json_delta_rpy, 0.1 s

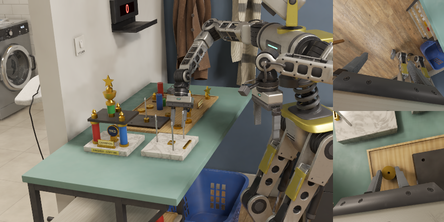R 406 -288 23, 24 35 -91, 83 -56 0, 36. L 308 351 229, 0 0 -100, 0 -100 0, 110. Base. Camera 937 1616 793, -23 -91 -34, -96 26 -5

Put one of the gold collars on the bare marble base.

{"right": {"position": {"x": 0.0, "y": 0.0, "z": 6.6}, "grip": 0.00}}
